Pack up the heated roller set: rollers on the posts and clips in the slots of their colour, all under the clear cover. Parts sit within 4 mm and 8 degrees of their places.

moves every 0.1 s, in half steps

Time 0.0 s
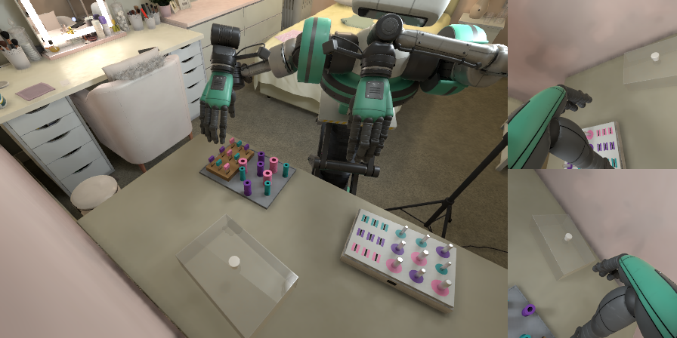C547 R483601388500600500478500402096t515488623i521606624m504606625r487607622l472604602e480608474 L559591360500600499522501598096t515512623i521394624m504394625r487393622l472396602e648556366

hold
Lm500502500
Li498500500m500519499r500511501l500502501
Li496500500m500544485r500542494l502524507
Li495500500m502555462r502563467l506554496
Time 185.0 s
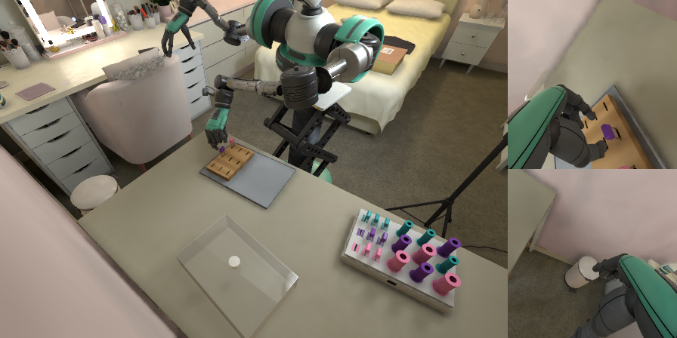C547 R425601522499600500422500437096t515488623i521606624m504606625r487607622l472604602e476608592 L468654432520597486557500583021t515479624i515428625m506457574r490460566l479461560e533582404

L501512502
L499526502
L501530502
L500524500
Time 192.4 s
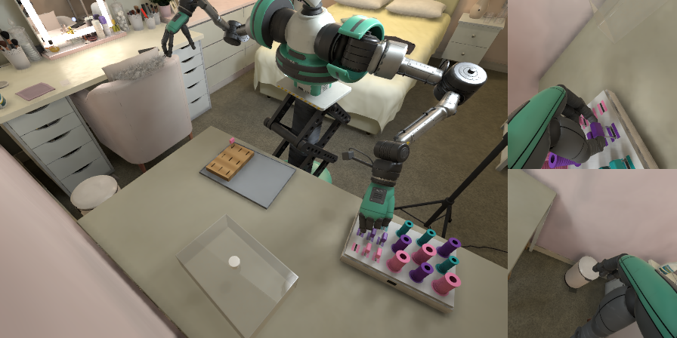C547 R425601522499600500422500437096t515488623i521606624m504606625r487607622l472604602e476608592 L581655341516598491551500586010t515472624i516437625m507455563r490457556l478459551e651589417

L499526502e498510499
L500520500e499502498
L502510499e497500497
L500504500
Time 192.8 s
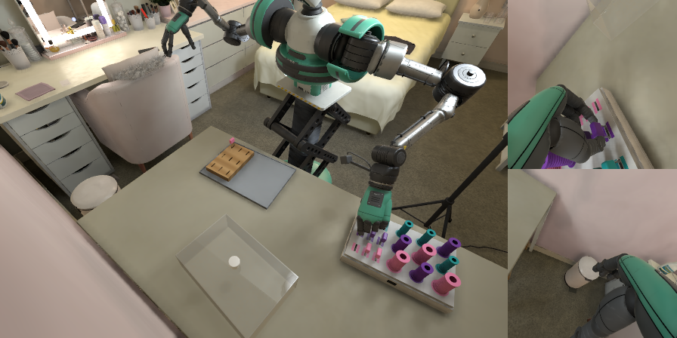C547 R424601522499600500422500437096t515488623i521606624m504606625r487607622l472604602e476608592 L581658341516598491551500586010t515472624i516437625m507455563r490457556l478459551e651590417

hold
hold
Lt502489497i501510497
L502500499t500496499i500503499
Lt500501500i500499500
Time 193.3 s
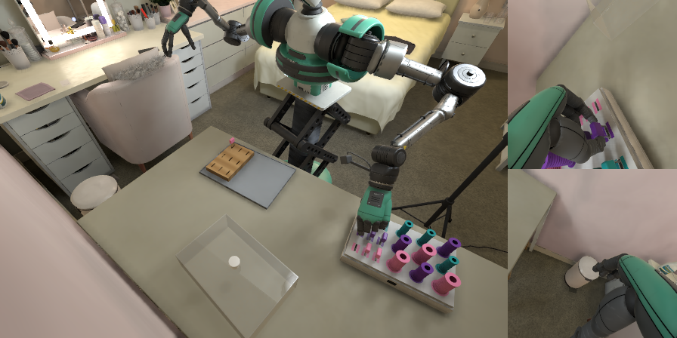C547 R425601522500600500422500437096t515488623i521606624m504606625r487607622l472604602e476608592 L581658341516598491551500586011t515472624i515436625m507455563r490457556l478459551e651590417

L500496500t500501500i500499500
L498478501t500502500i500499500
L493458504t500502500i500498500
L474456518t500506500i500494500m500500502r500501501l500501501
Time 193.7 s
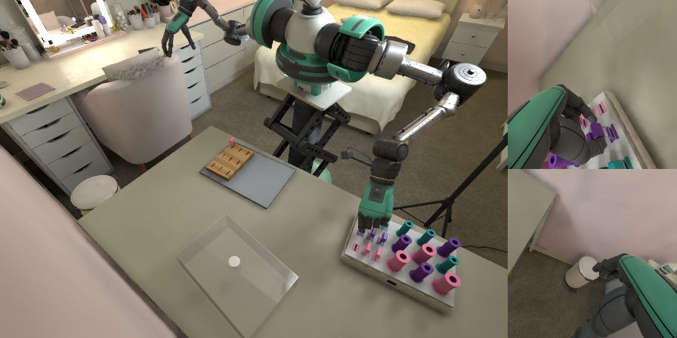C547 R425601522499600500422500437096t515488623i521606624m504606625r487607622l472604602e476608592 L580653342516598491551500586015t515475624i516434626m507455563r490457556l478459551e651590418

L452466535t500505500i500494500m500501506r500501502
L431482548499502498500t500503500r500501505l500501504e486500475
L418494555m500500506r500501504e476500461
L413500559m499500506r500501507l501501506
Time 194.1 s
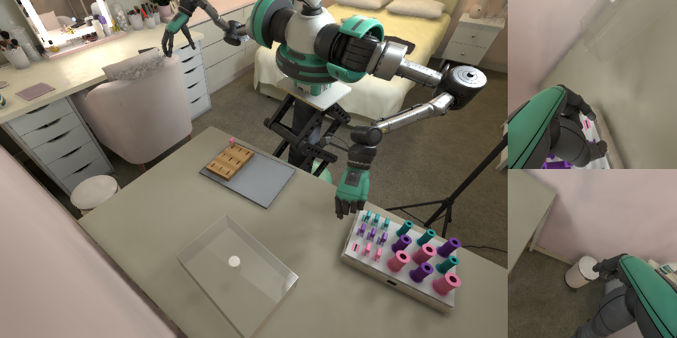C547 R425601522499600500422500437096t515488623i521606624m504606625r487607622l472604602e476608592 L564649352517598490552500586021t515479624i515429626m507456570r490459560l478460554e648589412

L414500561498502501500
L417500564499502498500m500500502r500501505l501501504
L417500564m500500501r500500502l500500502
L417500564499502498500
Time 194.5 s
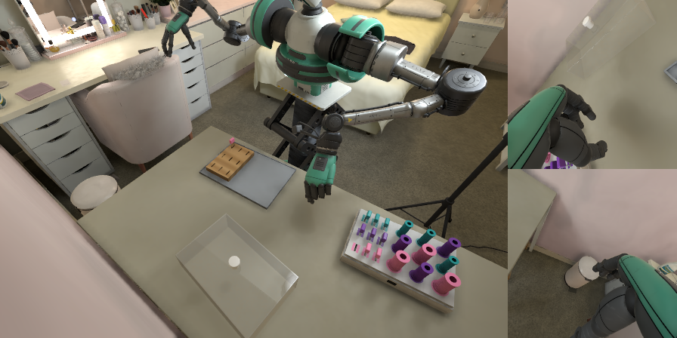C547 R425601522499600500422500437096t515488623i521606624m504606625r487607622l472604602e476608592 L548650365517598490552500585021t515479624i516428626m506456573r490460566l479461559e637584398

L419500566
L420498567
L421498571500502500500
L423500573
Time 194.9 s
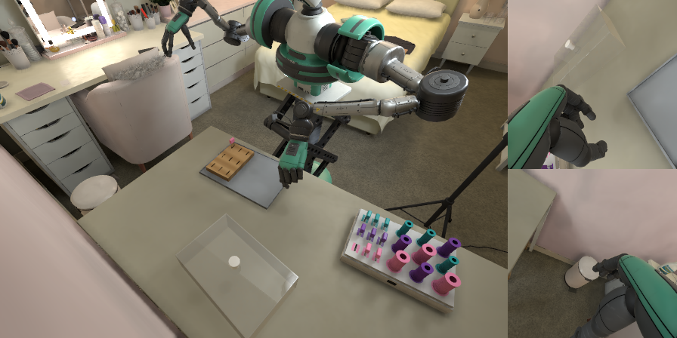C547 R425601522499600500422500437096t515488623i521606624m504606625r487607622l472604602e476608592 L528650382518598489554500584021t515479624i516428626m506457574r490460566l478461559e616579385

L425500572499502498500
L426500574e374484477
L426500576e372488490
L429498577498502501500e377496501
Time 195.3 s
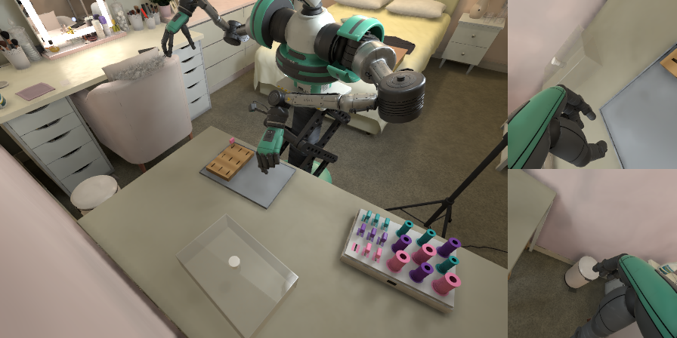C547 R424601522499600500422500437096t515488623i521606624m504606625r487607622l472604602e476608592 L514650396519598489554500584021t515479624i516428626m506457574r490460566l478461559e589576380

L430498581e380496510
L433500582499502498500e381494521
L435500582499502498500e386498531
L437500583e395506539
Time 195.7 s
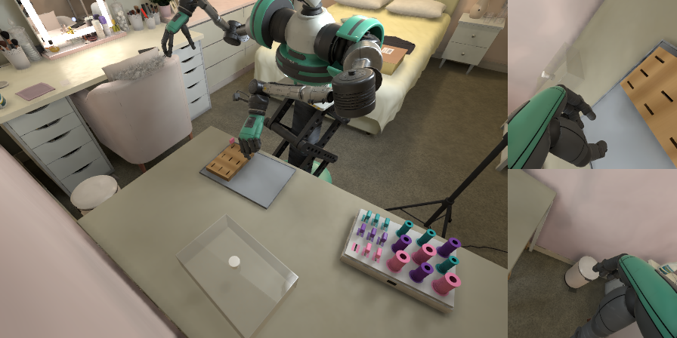C547 R424601522499600500422500437096t515488623i521606624m504606625r487607622l472604602e476608592 L498650416519597487555500583021t515479624i516428626m506457574r490460566l478461559e563576384

L438498585500502500500e403512545
L438500585e406514555
L439500585498502501500
L441502584
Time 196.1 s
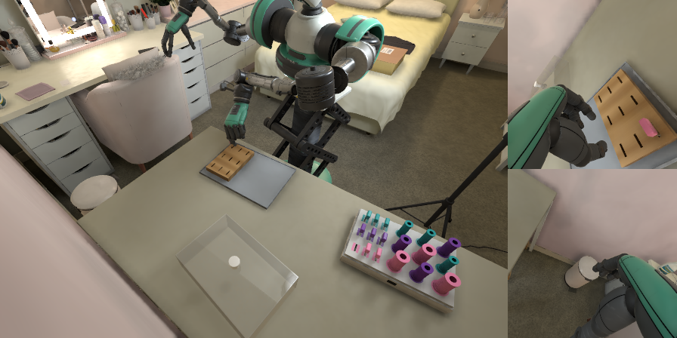C547 R424601522499600500422500437096t515488623i521606624m504606625r487607622l472604602e476608592 L484650435520597486556500583021t515479624i516428626m506457574r490460566l478461559e542579396

L446506578500502500500
L462518555
L480526531e474512531
L493520511
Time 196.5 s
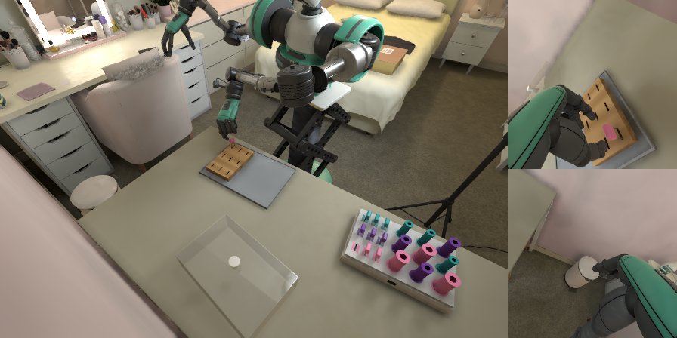C547 R424601522499600500422500437096t515488623i521606624m504606625r487607622l472604602e476608592 L477654445520597486556500583021t515479624i516428626m506457574r490460566l478461559e531583407

hold
hold
hold
L501512502
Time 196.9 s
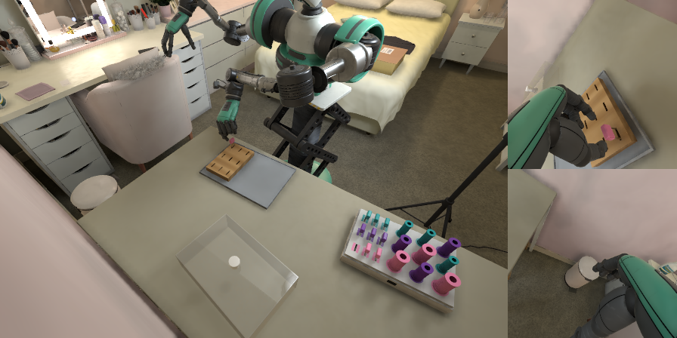C547 R425601522499600500422500437096t515488623i521606624m504606625r487607622l472604602e476608592 L477655445520597486557500582021t515479624i516428626m506457574r490460566l478461559e531583407

L501524504
L501528502
L500524500
L500514500
